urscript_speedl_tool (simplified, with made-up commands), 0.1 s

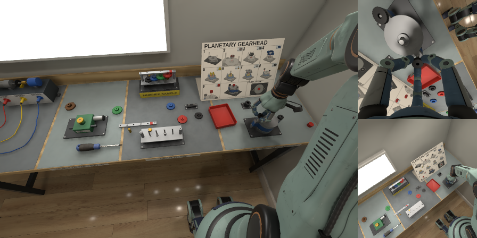R 376 588 391, 1 100 2, -89 2 -45, 19, tips 0 -17 146, 16 8 146, -15 10 146. Base. Head -6 58. Camera 700, 0 85 53, 100 0 0

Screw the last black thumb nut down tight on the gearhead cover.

speedl(in_tool([0.008, 0.007, 0.030, -0.08, -0.04, 0.00]), a=5)
rq_move(248)
set_thumb([0.000, 0.000, 0.000])
set_index([0.000, 0.000, 0.000])
set_middle([0.000, 0.000, 0.000])
set_base([0.000, 0.000, 0.00])
set_head([0.00, 0.00])
